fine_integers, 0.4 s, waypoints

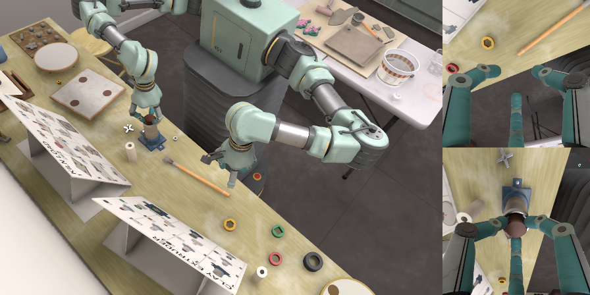R 416 -54 138, 0 0 -100, -90 43 0, 29, tips 0 -23 147, 19 11 147, -20 11 147. L 401 300 194, 0 0 -100, 8 -100 0, 52, tips 0 34 147, 29 -17 147, -30 -17 147. Base. Camera 807 523 989, -46 -32 -83, -68 73 10
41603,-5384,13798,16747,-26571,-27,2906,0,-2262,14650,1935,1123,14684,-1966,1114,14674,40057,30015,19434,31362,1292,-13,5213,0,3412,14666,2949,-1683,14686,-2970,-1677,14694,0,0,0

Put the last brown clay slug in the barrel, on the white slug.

41648,-5359,13803,16733,-26627,-37,3215,0,-2507,14659,2155,1236,14699,-2189,1273,14689,40000,29984,19493,31452,1289,-30,5200,0,3348,14664,2964,-1680,14680,-2985,-1674,14688,16,-49,-5
